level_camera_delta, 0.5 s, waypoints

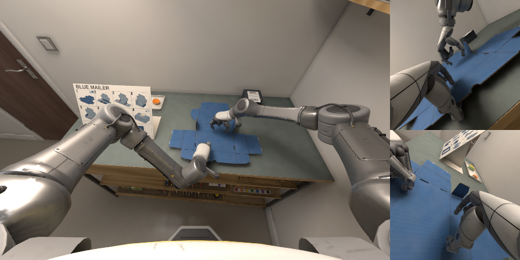R 142 665 550, 1 100 0, -89 1 45, 40, tips 12 10 130, 18 85 133, 7 47 80, -11 44 71. L 59 688 391, 8 94 33, -24 34 -91, 28, tips 15 -20 122, 17 -81 123, 7 -47 80, -11 -44 71. Base. Head 0 50. Camera 701, 0 77 63, 100 0 0

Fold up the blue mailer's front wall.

R533518440499469500502t500500500i498505499m500500500r500499499 L500502500501500500501t500500501i500500500m500500500r500500499 B500500500
